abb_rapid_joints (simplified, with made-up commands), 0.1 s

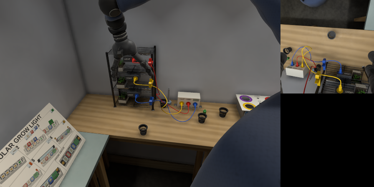R joints 135 -2 -122 91 -71 45 115, 715 112 409, -3 -19 -98, 53 83 -17, 152, tips 0 -91 177, 15 90 178, -15 91 178. Torso joints 757. Base. Camera -54 334 820, 79 -27 -55, -35 -94 -5
MoveAbsJ [134.7,-2.3,-121.7,90.8,-70.8,45.4,115.4], v10, fine, tool0;
g_MoveTo 152.3;
Set_thumb [0.0,-91.4,176.7];
Set_index [15.2,90.4,177.9];
Set_middle [-15.2,90.8,178.4];
Set_torso [757.1];
Set_base [0.0,0.0,0.0];

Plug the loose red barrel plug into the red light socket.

Stop;
